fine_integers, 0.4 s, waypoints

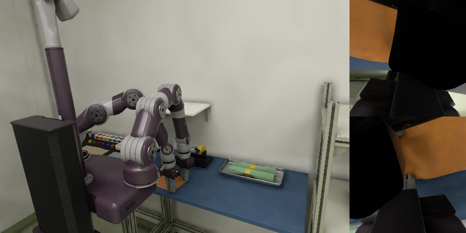R 434 -151 834, -2 0 -100, 24 97 0, 4. L 326 -132 835, 4 -1 -100, -17 -99 0, 9. Base. Camera -502 -695 1480, 82 51 -27, 51 -86 -6
43394,-15120,83438,-3796,-30975,11,405,32563,-13239,83488,31265,-2598,571,886,0,0,0

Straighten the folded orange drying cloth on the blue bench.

43311,-15146,83140,-3803,-30961,-8,0,32516,-13157,83190,31290,-2625,499,729,-1,-5,-1
